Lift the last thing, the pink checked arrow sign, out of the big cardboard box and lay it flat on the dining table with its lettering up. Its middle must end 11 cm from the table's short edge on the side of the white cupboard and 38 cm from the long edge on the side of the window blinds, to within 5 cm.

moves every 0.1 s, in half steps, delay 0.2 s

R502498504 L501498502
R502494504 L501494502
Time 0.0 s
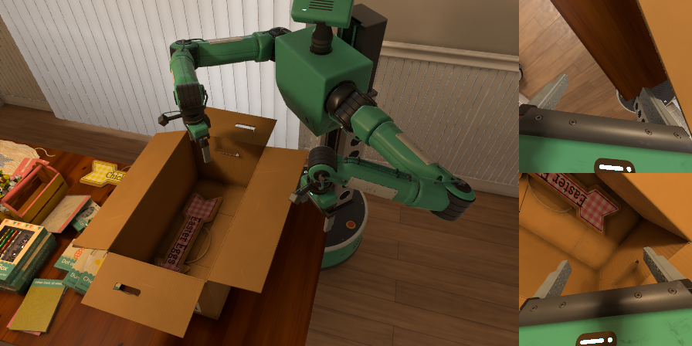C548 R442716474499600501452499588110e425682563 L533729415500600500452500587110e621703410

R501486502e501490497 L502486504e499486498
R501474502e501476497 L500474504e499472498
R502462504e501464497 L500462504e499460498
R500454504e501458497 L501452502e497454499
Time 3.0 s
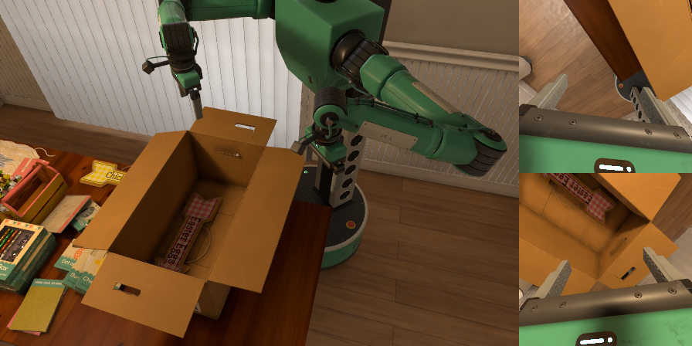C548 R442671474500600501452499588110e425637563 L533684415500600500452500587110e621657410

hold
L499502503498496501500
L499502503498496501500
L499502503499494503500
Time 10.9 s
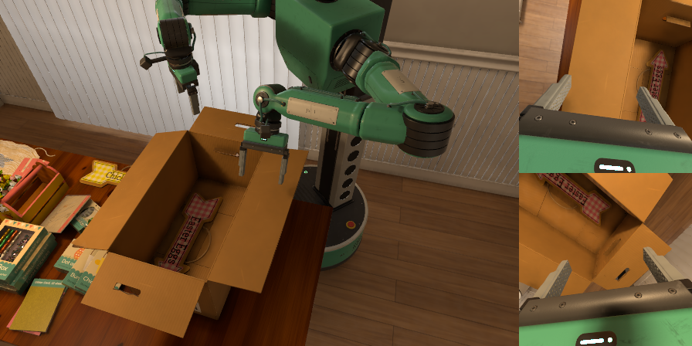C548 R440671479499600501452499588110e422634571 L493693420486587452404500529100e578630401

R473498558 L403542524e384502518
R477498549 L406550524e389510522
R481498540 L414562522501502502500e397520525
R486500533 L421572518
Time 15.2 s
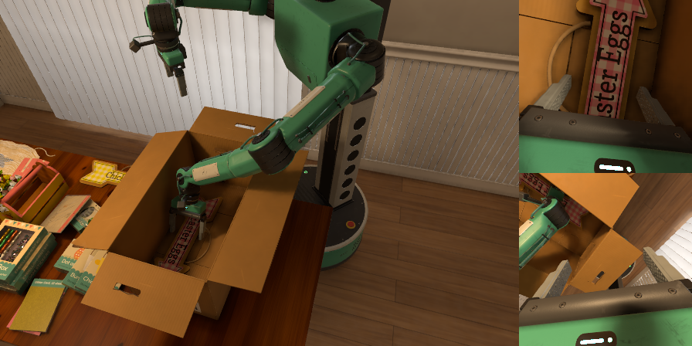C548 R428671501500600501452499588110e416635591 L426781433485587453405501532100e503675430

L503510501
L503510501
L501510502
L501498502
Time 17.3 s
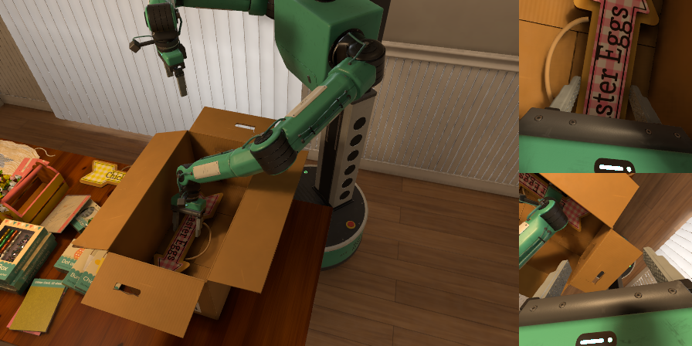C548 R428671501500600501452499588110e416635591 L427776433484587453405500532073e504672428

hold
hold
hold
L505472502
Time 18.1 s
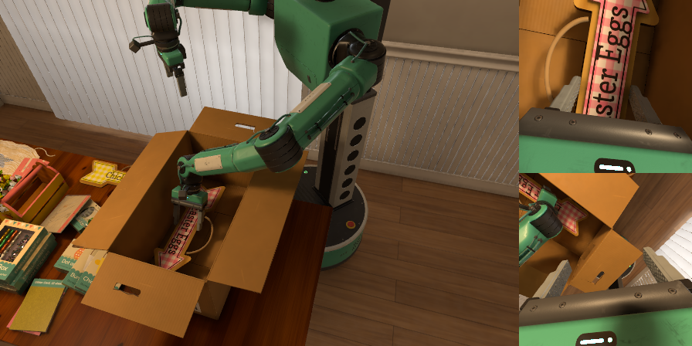C548 R428671501500600501452499588110e416635591 L429767432484587452405500532073e508664423

L546396504e537434473
L547396502497500499500
L544394501
L543392499e546444477
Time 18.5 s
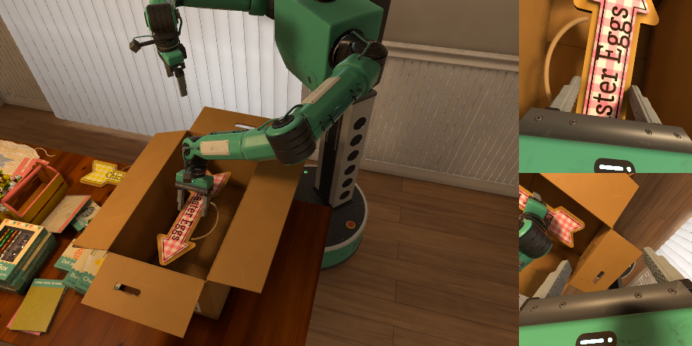C548 R428671501500600501452499588110e416635591 L437745433484587452406501533073e515650416

L545394498499502498500e548440480
L549398494e554440482
L555402488
L565408480498500501500
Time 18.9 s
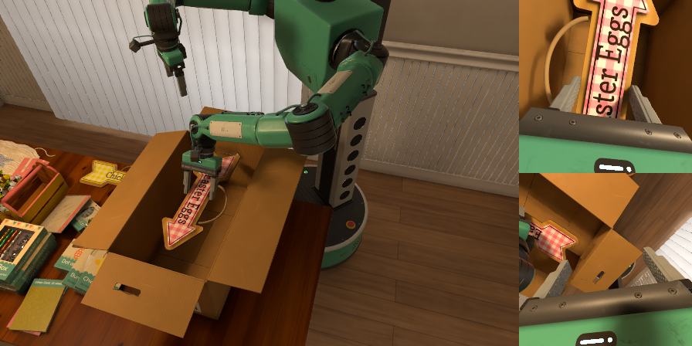C548 R428670501500600501452499588110e416634591 L446723432484586452406501533073e526637411

L573416476
L583428468e596476475
L587440463500500500500e604482477
L592454460e611498478
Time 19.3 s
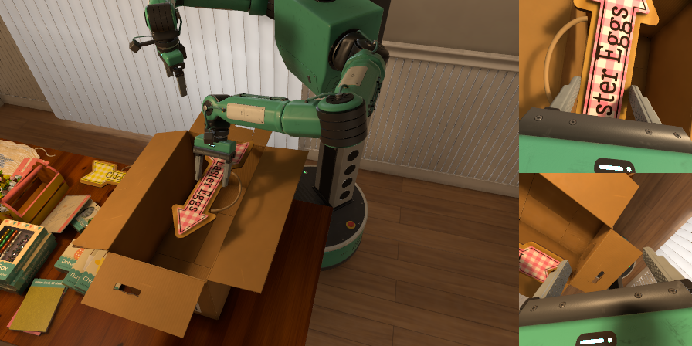C548 R428671501500600501452499588110e416635591 L459705429483586451406501534073e543629406

L599464459498500501500e617514481
L601476456e624526484
L600484454e625538490
L600492454500500500500e625548499
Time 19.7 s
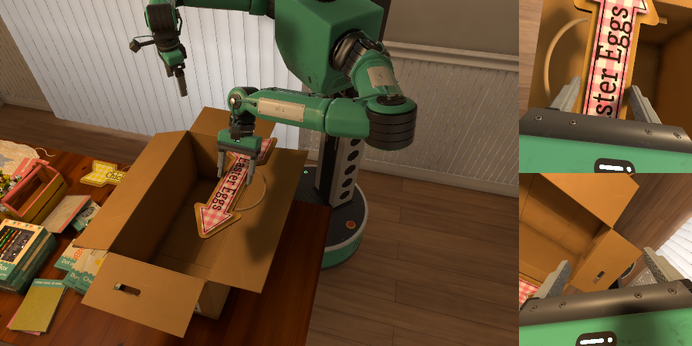C548 R428671501500600501452499588110e416635591 L478695420482585451406500534073e567628402

L600500454e627560507
L600508454e626570517
L597514453
L595524452500500500500
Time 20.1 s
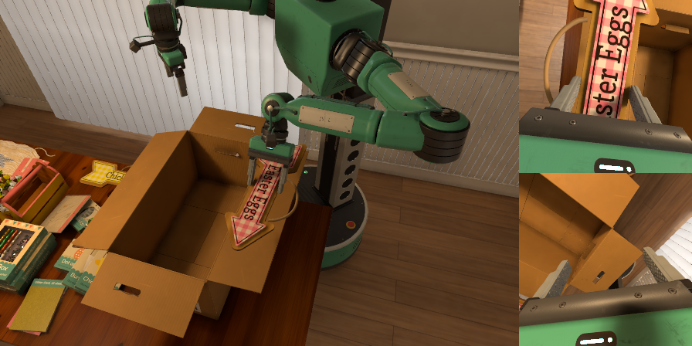C548 R428671501500600501452499588110e416635591 L499693410482585451406500535073e595638401

L592532451
L588544452498500501500
L582552455498500501500e592578563
L570564457501500502500e575566561
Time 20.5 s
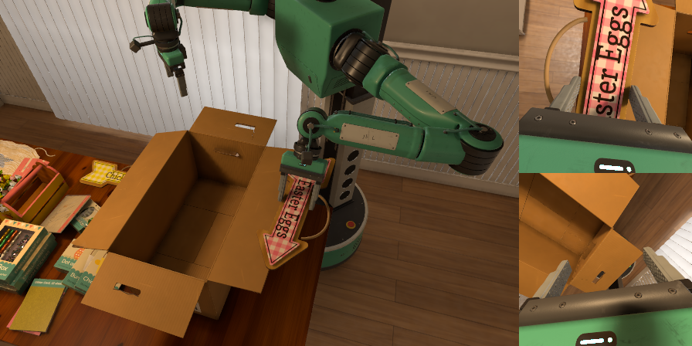C548 R428671501500600501452499588110e416635591 L516697401481585451406500535073e621656410

L557576459501502502500e560544554
L543588462e542502534
L528594468500502500500e519468510
L509598475e492444482
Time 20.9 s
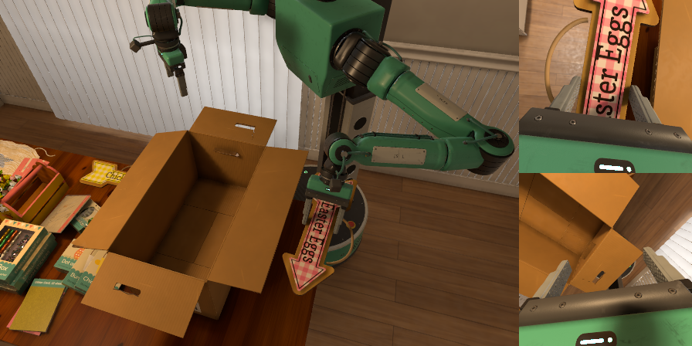C548 R428671501500600501452499588110e416635591 L533712390480585452407498536073e638670423

L494602481500504500500e462438460
L479602487502504499500e438448445
L468600492e417466436
L457596496500502500500e401480436
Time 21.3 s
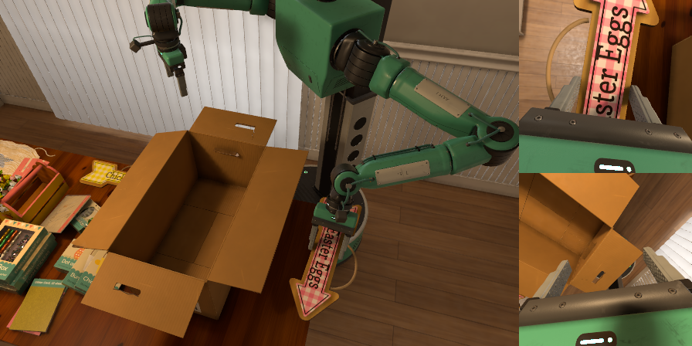C548 R428671501500600501452499588110e416635591 L537734384479585452407499538073e637661422

L453596501502504499500e394498440
L445592503e386510446
L442590507e384522455
L440582508e384530464
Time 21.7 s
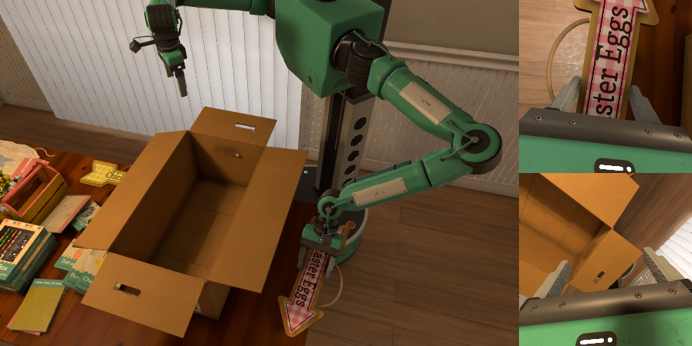C548 R428671501500600501452499588110e416635591 L530753382478586453408499540073e619657409

L445574508499502498500
L449562507
L458552507
L467540507502500499500
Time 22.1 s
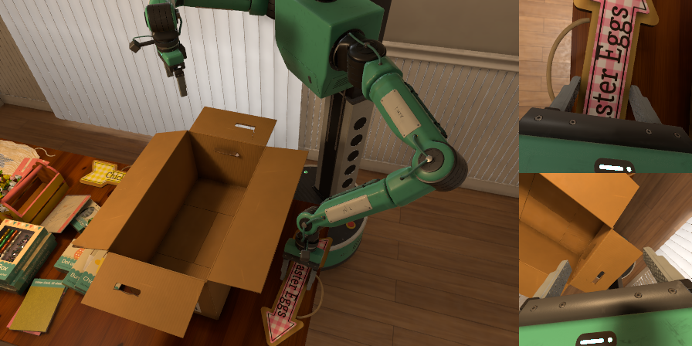C548 R428671501500600501452499588110e416635591 L518772382478586454409499541073e596662401

L476530506
L486518503
L496512502
hold
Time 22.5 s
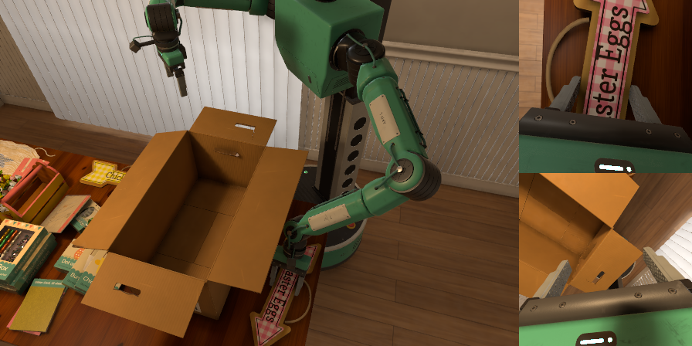C548 R428671501500600501452499588110e416635591 L509784383479587455409499541073e584668399

hold
L502500504500500500500
hold
hold
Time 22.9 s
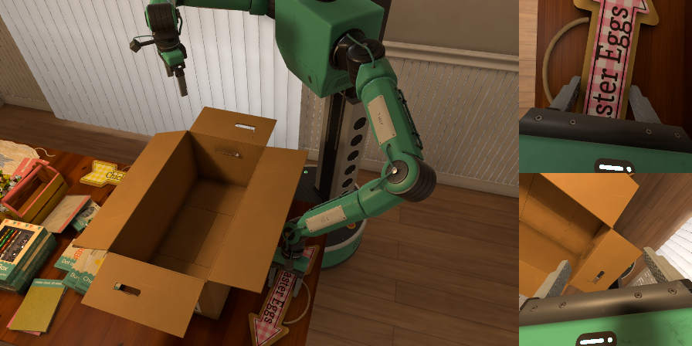C548 R428671501500600501452499588110e416635591 L508785383479587455409500541073e582669399

L501496502500500500500
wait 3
L501498502500500500533
hold
hold
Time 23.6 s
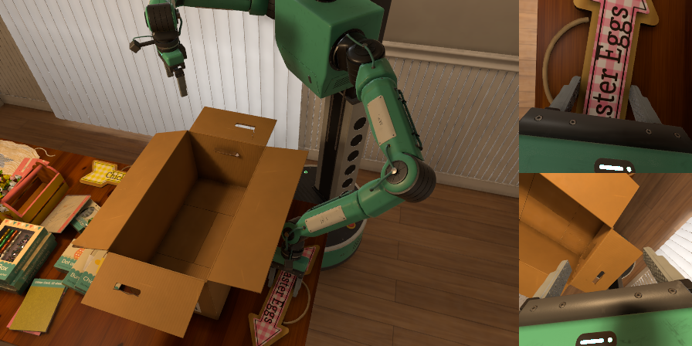C548 R428671501500600501452499588110e416635591 L508785383480587455409501541073e582669399

hold
L503496501
L507486501499500507500
L515472498501502513500
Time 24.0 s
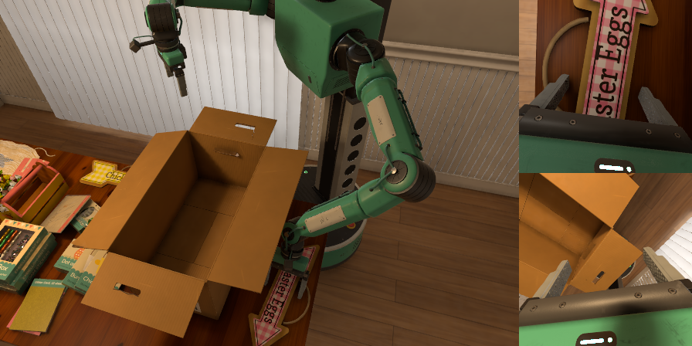C548 R428671501500600501452499588110e416635591 L508785383480587455409501541106e582669399

L529452495502504517500
L538432490503504519500
L544418489506502519500
L548412487505500518500
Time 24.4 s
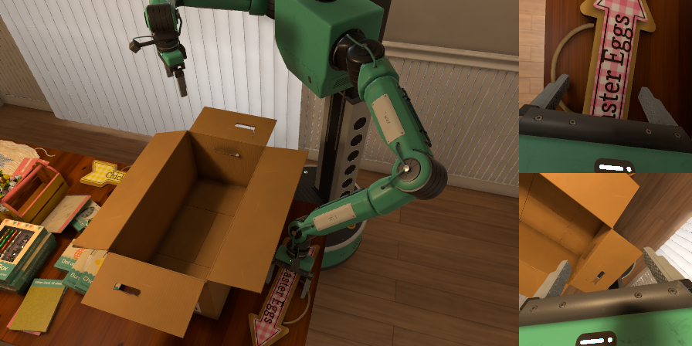C548 R428671501500600501452499588110e416635591 L510782383475586455409495542106e591666400

L546418488505498513500
L540426489504498511500
L532438492505498509500
L528448493504500507500
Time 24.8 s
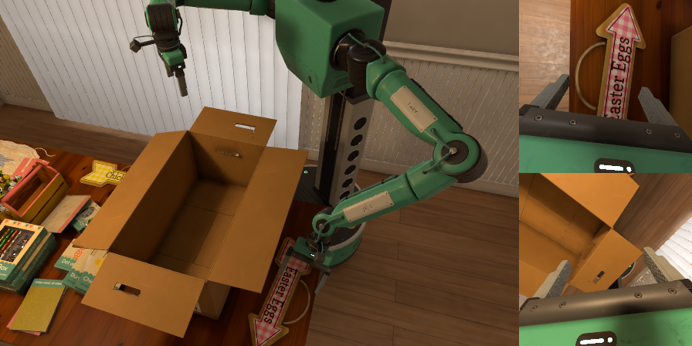C548 R428671501500600501452499588110e416635591 L521764380463583459411481542106e614658406

L519466497
L508484498499500503500
hold
hold
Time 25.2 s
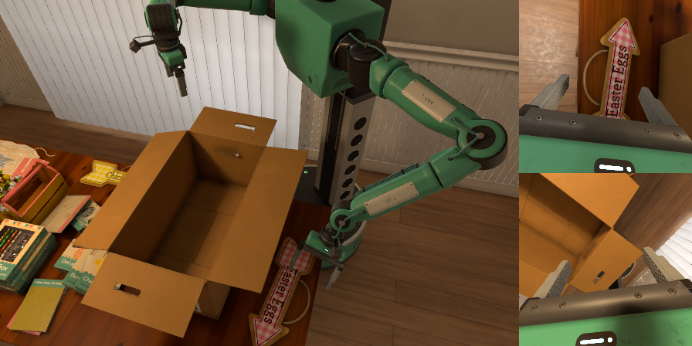C548 R428671501500600501452499588110e416635591 L527753378459582461412476541106e626655413

hold
hold
L500498504
L501498506
hold
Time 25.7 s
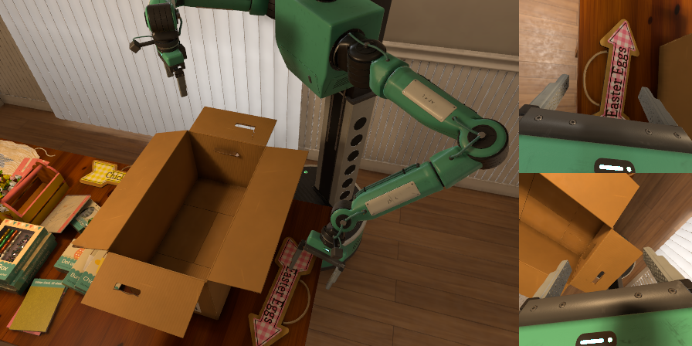C548 R428671501500600501452499588110e416635591 L527753378459582461412475541106e626655413

hold
hold
hold
hold
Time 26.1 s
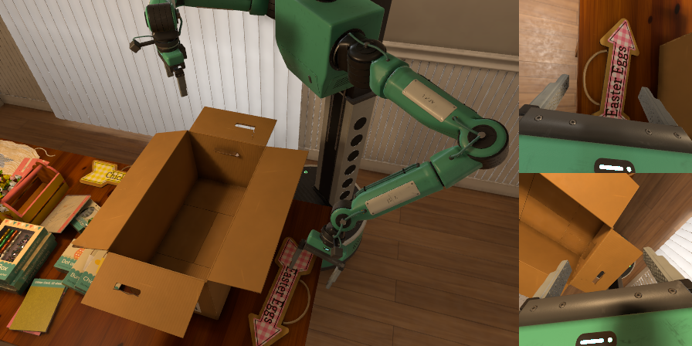C548 R428671501500600501452499588110e416635591 L527753378459582461412475541106e626655413

hold
hold
hold
hold
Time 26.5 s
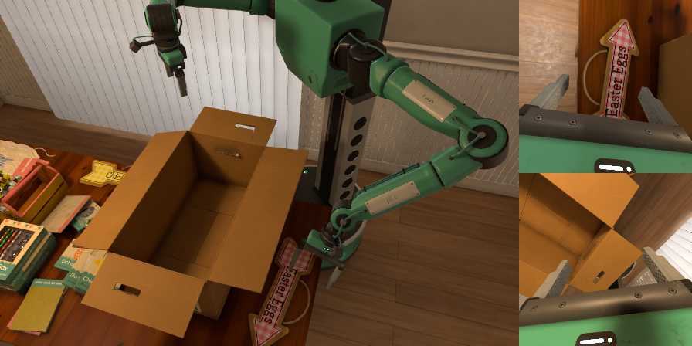C548 R428671501500600501452499588110e416635591 L527753378459582461412475541106e626655413

hold
hold
hold
hold
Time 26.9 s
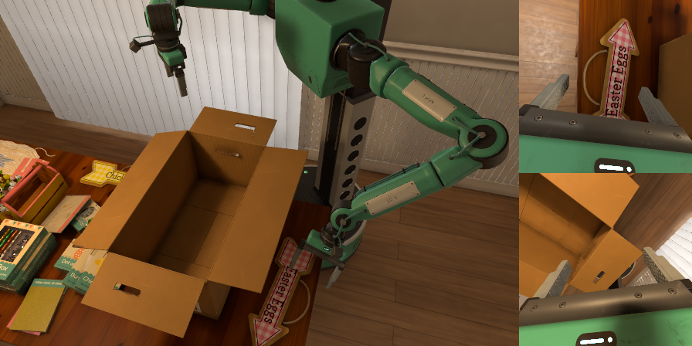C548 R428671501500600501452499588110e416635591 L527753378459582461412475541106e626655413

done
